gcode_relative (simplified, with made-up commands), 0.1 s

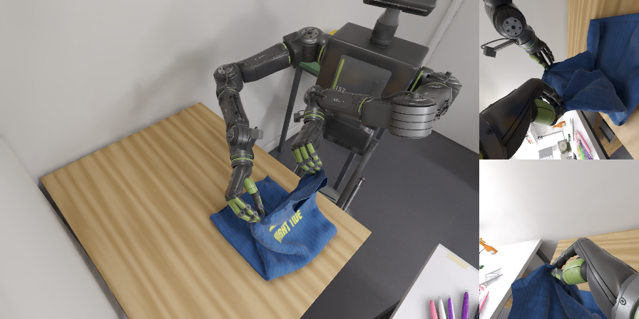R 653 -19 223, 17 87 -47, 98 -20 -1, 1, tips 16 37 125, 22 53 126, 9 53 126, -13 48 123, -28 49 109. L 415 23 221, 33 74 -59, -93 37 -5, 0, tips 16 -43 123, 21 -58 126, 4 -56 126, -12 -49 121, -28 -51 109. Base. Camera 1034 146 875, -58 -36 -74, -58 81 6

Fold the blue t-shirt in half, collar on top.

T1 G91 G1 X2.5 Y13.6 Z14.2 A0.0 B0.0 C0.0 S0.0
T2 G91 G1 X2.4 Y12.0 Z13.7 A0.6 B-0.1 C1.0 S0.0
